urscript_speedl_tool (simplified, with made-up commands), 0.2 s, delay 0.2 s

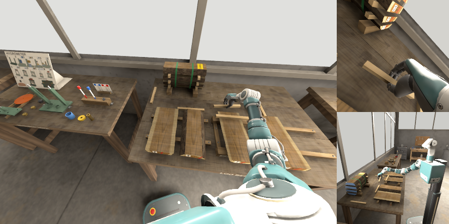R 432 612 573, 2 100 3, -3 -3 100, 13, tips 15 33 124, 23 61 125, 6 61 125, -9 40 58, -21 41 53. Base. Head -15 50. Camera 649, 0 77 64, 100 0 0

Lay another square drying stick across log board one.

speedl(in_tool([0.034, -0.184, -0.149, -0.01, -0.03, 0.09]), a=5)
rq_move(255)
set_thumb([0.000, 0.000, 0.000])
set_index([0.000, 0.000, 0.000])
set_middle([0.000, 0.000, 0.000])
set_ring([-0.005, 0.004, -0.004])
set_little([-0.002, 0.005, -0.003])
set_base([0.000, 0.000, 0.00])
set_head([0.00, 0.00])
